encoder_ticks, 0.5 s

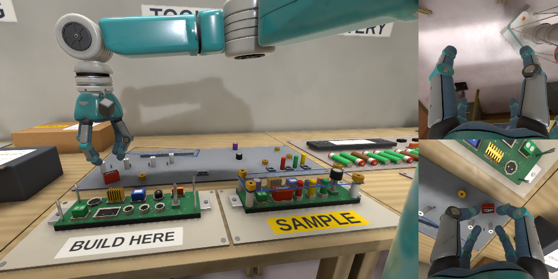R joints 85 41 -77 78 92 -85 16, 539 -164 920, 1 1 -100, 79 61 1, 42, tips 0 -28 123, 27 0 123, 0 27 123, -27 0 123. L joints 88 103 -53 119 -59 108 -46, 311 398 1148, 0 0 -100, 0 -100 0, 126, tips 0 73 123, 73 0 123, 0 -73 123, -73 0 123. Torso joints 421. Base. Head -46 17. Camera 142 -67 1059, 67 -69 -29, -72 -70 0
3015,2518,1175,2939,3093,1086,2230,42,0,-28,123,27,0,123,0,27,123,-27,0,123,3048,3217,1446,3401,1381,3271,1522,126,0,73,123,73,0,123,0,-73,123,-73,0,123,421,0,0,2048,1527,2241

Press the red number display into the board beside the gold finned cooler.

2975,2496,1161,2921,3061,1123,2219,22,0,-17,123,15,0,123,0,16,123,-15,0,123,3048,3217,1446,3401,1381,3271,1522,126,0,73,123,73,0,123,0,-73,123,-73,0,123,421,0,0,2048,1528,2241
